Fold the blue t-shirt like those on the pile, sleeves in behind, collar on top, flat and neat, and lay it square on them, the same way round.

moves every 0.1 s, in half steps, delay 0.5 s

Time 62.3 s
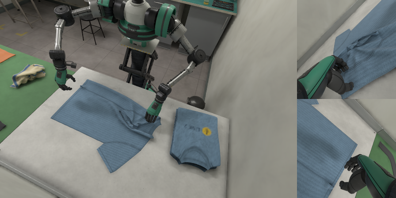C555 R383684405514593535465538414042t515518624i521575625m504575626r487576621l472578609e370615492 L517706362500600500556500583042t515482625i521425625m504425625r487424622l473422609e591643440

L500500500
hold
hold
L500500503
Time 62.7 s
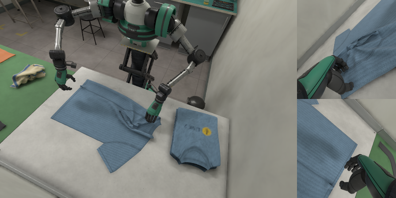C555 R383684405514593535465538414042t515518624i521575625m504575626r487576621l472578609e370615492 L517707362500600500556500583042t515482625i521425625m504425625r487424622l473422609e590643440

L504500505498498499500
L507502508497496500500
L507502510499496502500
L506502512
L507500510501496498500
L509500512
L509502514500496500500
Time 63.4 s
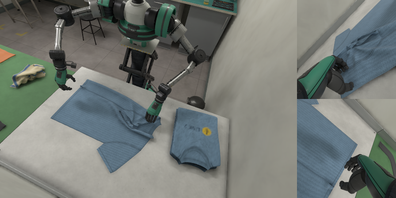C555 R383684405514593535465538414042t515518624i521575625m504575626r487576621l472578609e370615492 L518707363500600499555500583042t515482625i521425625m504425625r487424622l473422609e591642441

L509502514500496500500
L509502514500496500500
L509502514500494500500
L510502517
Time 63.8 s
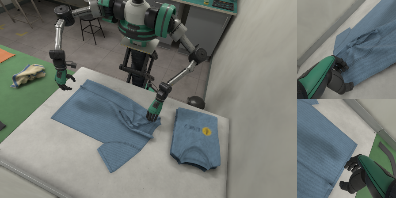C555 R383684405514593535465538414042t515518624i521575625m504575626r487576621l472578609e370615492 L520707366500600500553500585042t515482625i521425625m504425625r487424622l473422609e593641443

L510502517500496500500
L510502517500494500500
L510502517500494500500
L511504518500494500500
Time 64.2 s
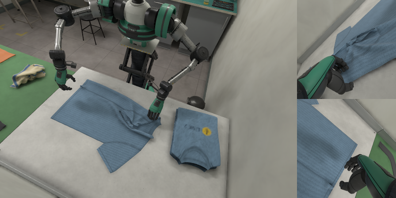C555 R383684405514593535465538414042t515518624i521575625m504575626r487576621l472578609e370615492 L521708369500600500550500586042t515482625i521425625m504425625r487424622l473422609e596639444

L508504519
L510502517500496500500
L510500517500494500500
L508502519500494500500
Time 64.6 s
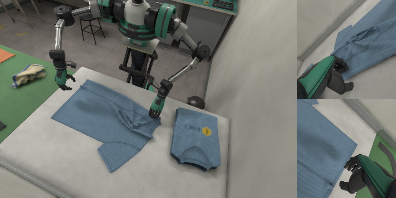C555 R383684405514593535465538414042t515518624i521575625m504575626r487576621l472578609e370615492 L524708372500600500547500588042t515482625i521425625m504425625r487424622l473422609e598637446

L508502519500494500500
L510502517
L510502517500496500500
L508502516500494500500
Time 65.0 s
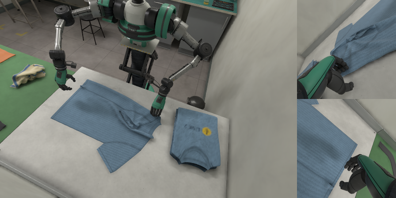C555 R383684405514593535465538414042t515518624i521575625m504575626r487576621l472578609e370615492 L526709376500600499544501590042t515482625i521425625m504425625r487424622l473422609e600634448

L508502516
L508502516500496500500
L506502515501496498500
L506502515501496498500
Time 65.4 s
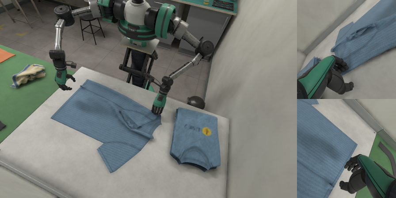C555 R383684405514593535465538414042t515518624i521575625m504575626r487576621l472578609e370615492 L528709380500600499541501591042t515482625i521425625m504425625r487424622l473422609e602631449

L506502515500496500500
L506502512
L504504511500498500500
L503502510500496500500
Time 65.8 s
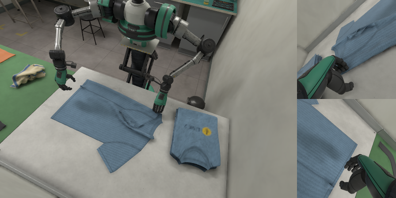C555 R383684405514593535465538414042t515518624i521575625m504575626r487576621l472578609e370615492 L529710383500600500537500593042t515482625i521425625m504424625r487424622l473422609e603628450

L502500507
hold
L502500501
hold
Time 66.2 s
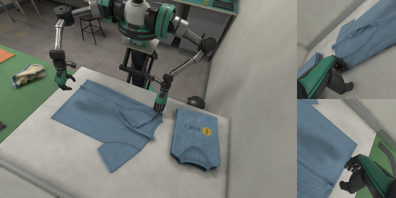C555 R383684405514593535465538414042t515518624i521575625m504575626r487576621l472578609e370615492 L530710386500600499536501593042t515482625i521425625m504425625r487424622l473422609e604626451

hold
L500494500
L498488499503502500500
L497484498504504498500
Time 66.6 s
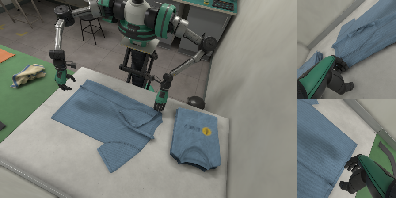C555 R383684405514593535465538414042t515518624i521575625m504575626r487576621l472578609e370615492 L531711387500600499534501594042t515482625i521425625m504425625r487424622l473422609e605625451

L497484498505504496500
L495482494504504498500
L494482491506504499500
L492484487507504498500
L489486484507504498500
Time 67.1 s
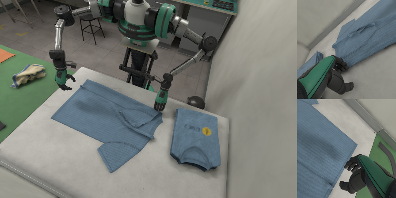C555 R383684405514593535465538414042t515518624i521575625m504575626r487576621l472578609e370615492 L530709386500600500535499594042t515482625i521425625m504425625r487424622l473422609e605624450

L488492483506504499500
L485498484506504499500
L486504485505504496500
L488508486505506496500
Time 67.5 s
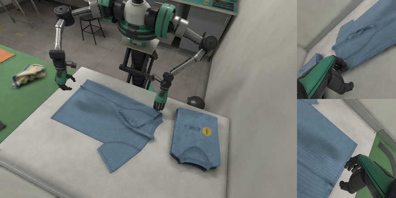C555 R383684405514593535465538414042t515518624i521575625m504575626r487576621l472578609e370615492 L530706385502600504538495592042t515482625i521425625m504425625r487424622l473422609e604624449

L493514490504504498500
L495514494503504500500
L497514498503504500500
L498512499504502498500
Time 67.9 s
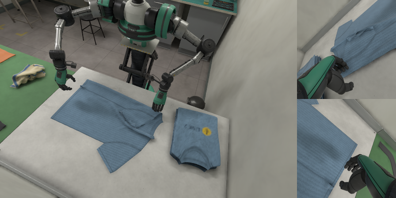C555 R383684405514593535465538414042t515518624i521575625m504575626r487576621l472578609e370615492 L526705381504600509541490591042t515482625i521425625m504425625r487424622l473422609e601632448

L498506499
hold
hold
hold
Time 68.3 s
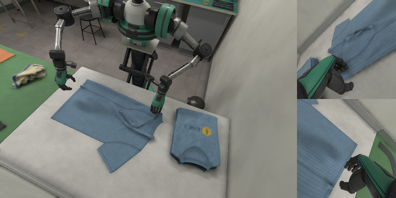C555 R383684405514593535465538414042t515518624i521575625m504575626r487576621l472578609e370615492 L525707380506599511543487589042t515482625i521425625m504425625r487424622l473422609e599636447

hold
L502502501499500502500
L502504501
L500504500
hold
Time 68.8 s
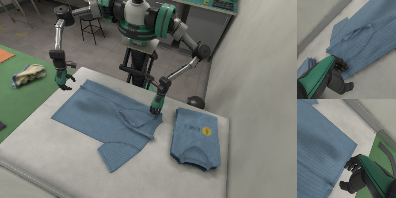C555 R383684405514593535465538414042t515518624i521575625m504575626r487576621l472578609e370615492 L525708380507599513544486589042t515482625i521425625m504425625r487424622l473422609e598637446

L500502500
L500504500
L500504503
L502504501
L502504501
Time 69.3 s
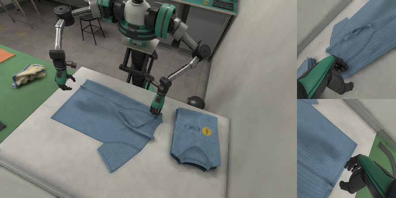C555 R383684405514593535465538414042t515518624i521575625m504575626r487576621l472578609e370615492 L525709380506599512544486589042t515482625i521425625m504425625r487424622l473422609e598637447

hold
hold
hold
hold
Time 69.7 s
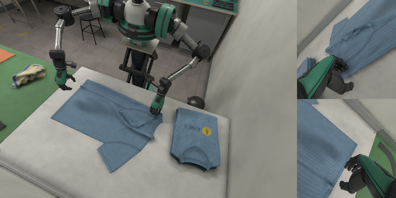C555 R383684405514593535465538414042t515518624i521575625m504575626r487576621l472578609e370615492 L525710380506599512544487589042t515482625i521425625m504425625r487424622l473422609e598638447

hold
L504502505m500499501
L506502509i501500500
L506504512501498498500
L506502512
L505502514503498500500
L506502515
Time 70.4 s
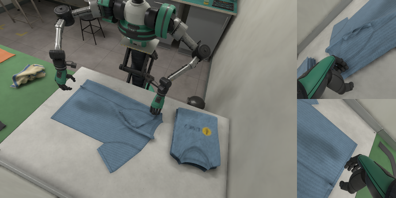C555 R383684405514593535465538414042t515518624i521575625m504575626r487576621l472578609e370615492 L525710380506599512544487589042t515482625i521425625m504425625r487424622l473422609e598637447

L506502515500498500500i500500501
L508502516500496500500
L508500516i499501500m500501500
L508500516501498498500
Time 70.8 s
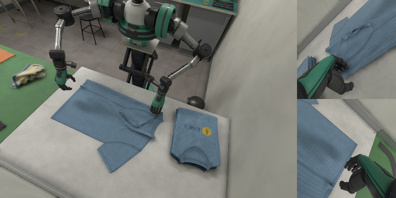C555 R383684405514593535465538414042t515518624i521575625m504575626r487576621l472578609e370615492 L526710382506599512543486589042t515482625i522424625m504424626r487424622l473422609e599635448

L508502516501498498500
L508500516501496498500
L508500516
L508500516502498501500
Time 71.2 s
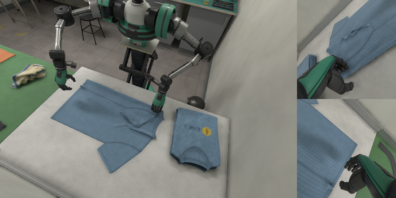C555 R383684405514593535465538414042t515518624i521575625m504575626r487576621l472578609e370615492 L528709385505599512541487590043t515482625i521424626m504424626r487424622l473422609e601632449

L508502516502496501500
L508500516
L506500515501498498500
L508500513501498498500m500499500
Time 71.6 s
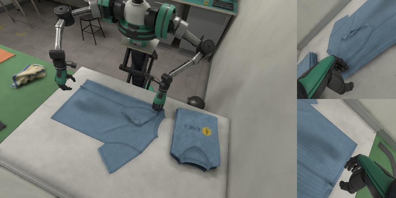C555 R383684405514593535465538414042t515518624i521575625m504575626r487576621l472578609e370615492 L529709389506599513539486591042t515482625i521425626m504425626r487424622l473422609e603629449

L508500513500498500500
L506500512500498500500
L506500512
L504500511500498500500
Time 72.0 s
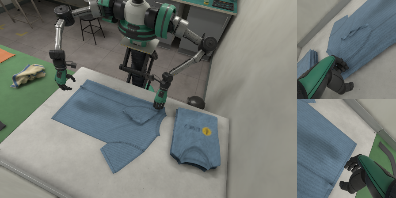C555 R383684405514593535465538414042t515518624i521575625m504575626r487576621l472578609e370615492 L531709392505599513537486592042t515482625i521425626m504425626r487424622l473422609e604624449

L506502509500498500500
L504502508m500501500
L502500504i501501500m500501500
Lm500501499
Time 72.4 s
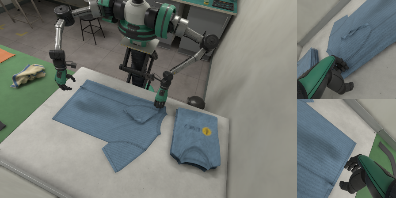C555 R383684405514593535465538414042t515518624i521575625m504575626r487576621l472578609e370615492 L532709394505599513536486592043t515482625i521425626m504424626r487424622l473422609e605620448

hold
hold
R500496497499500502500t500503500m500499500r500497500l500497500 L498486499t500498500i500501500r500504500l500504500
R499494494496500502500t501508499i500497500m500498499 L497470498t500491498i499505499m500501500r500506500l500506500
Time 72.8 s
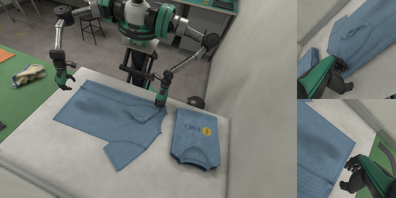C555 R383684405514593535465538414042t515518624i521575625m504575626r487576621l472578609e370615492 L533709396505599513535486593042t515482625i521425626m504425625r487424622l473422609e605618448

R498492493494500501500t500503500i500498500m500497500r500498500 L495458494497500500500t500497500i499502500m500501501r500502500l500502500
R496490492494500501500t500505500i500497500m500498500 L493452490t500495499i500503499m500501500r500503500l500503500
R497488490493498502500t500498500i500499500 L489450484497500500500t501487498i500507499m500504500r500503500l500503500
R498488489493498502500t500498500 L484448481496500502500t500499500i500501500m500501500r500501500l500500501
R497488488493500502500 L482448474t500505501i500497501m500501501r500497500l500497500
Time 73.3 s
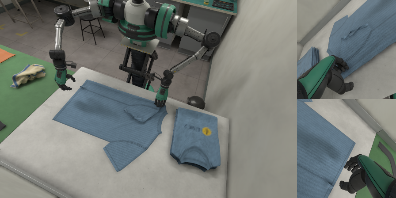C555 R383683404513593533464536414036t515523624i521574625m504574625r487573621l472575609e370615492 L532706395505599513535486593035t515477624i521428625m504425625r487429622l472427609e605614447

R497486488493500502500 L478448469497500500500
R497486488492500504500 L476450465497500500500
R497486488492500504500 L474450461496500502500
R495486486492498504500 L470452457
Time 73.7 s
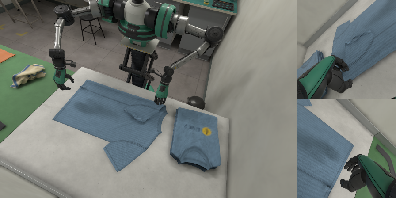C555 R382681402512595529465532412035t515522624i521572625m504572625r487573621l472575609e370615493 L530695391504599510535489593027t516471623i521431625m504428625r487430622l472428609e604607445

R495486486492498504500 L466454455496500502500
R495486486490498503500 L463458450496500502500
R496486485490500503500 L462460447496500502500
R496486485493500502500 L461462446496500502500
